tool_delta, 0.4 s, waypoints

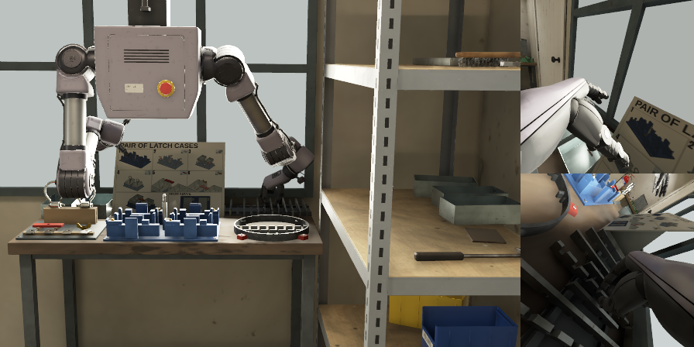R 48 553 2386, -7 94 34, -100 -4 -8, 11, tips 15 34 124, 22 60 125, 5 59 125, -11 40 66, -27 38 59. L -535 333 2292, 21 61 76, 88 22 -42, 96, tips 15 12 123, 26 -105 124, 5 -106 125, -16 -106 122, -40 -102 103. Base. Camera 589, 0 18 98, 100 -1 0

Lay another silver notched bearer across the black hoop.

R503499506500500500500t500500500i500500500r500500500l500500500 L500500500 B500500500
